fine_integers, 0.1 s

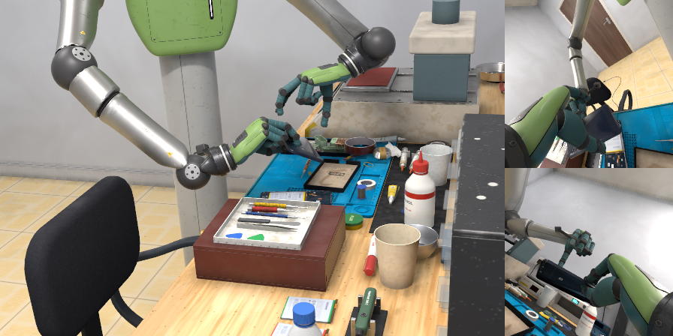R 479 176 147, 0 94 -34, 0 34 94, 0, tips 15 39 123, 23 48 125, 6 49 125, -10 43 56, -22 42 51. L 412 213 182, 6 -38 -92, 4 92 -38, 90, tips 15 6 124, 24 -100 125, 6 -100 125, -10 -41 66, -21 -39 60. Camera 1789 -110 644, -92 13 -38, 17 98 -7
47942,17578,14714,-8,-25710,-17985,0,1494,3886,12331,2299,4785,12493,603,4858,12458,-998,4303,5557,-2174,4160,5094,41204,21330,18223,372,30125,-6015,9040,1526,586,12428,2412,-9952,12530,586,-9957,12527,-969,-4050,6625,-2088,-3939,5994

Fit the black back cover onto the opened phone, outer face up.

47932,17570,14736,-22,-25718,-17983,21,2100,7483,10239,1700,2903,11500,408,3101,11313,-1012,4333,5535,-2094,4075,5155,41259,20859,16884,296,30126,-5991,9003,1518,605,12422,2416,-9946,12533,589,-9938,12527,-974,-4042,6645,-2065,-3936,6011
